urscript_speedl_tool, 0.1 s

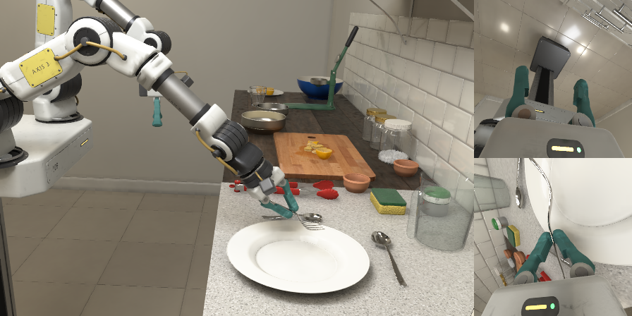R 123 398 875, 68 74 0, -66 61 -43, 1. L -202 298 1211, 0 100 0, 15 0 -99, 72. Camera 470, 1 31 95, 100 -4 0

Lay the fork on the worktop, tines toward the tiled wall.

speedl(in_tool([-0.136, -0.088, 0.006, 0.38, -0.58, -0.74]), a=5) # right
rq_move(255) # right
speedl(in_tool([0.000, 0.000, 0.000, 0.00, 0.00, 0.00]), a=5) # left
rq_move(0) # left
